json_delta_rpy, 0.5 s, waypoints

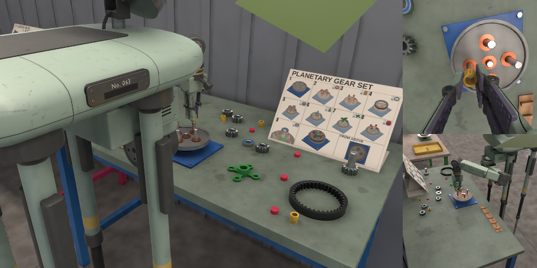R 568 124 128, 0 0 -100, -98 18 0, 20. Base. Camera -328 -575 600, 72 54 -44, 60 -80 1

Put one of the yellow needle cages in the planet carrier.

{"arm": {"position": {"x": 0.1, "y": 0.0, "z": -12.6}, "rotation": {"roll": -0.4, "pitch": -0.1, "yaw": 0.0}, "grip": 0.09}, "base": {"forward": -0.5, "left": 0.3, "turn_left": 0.0}}
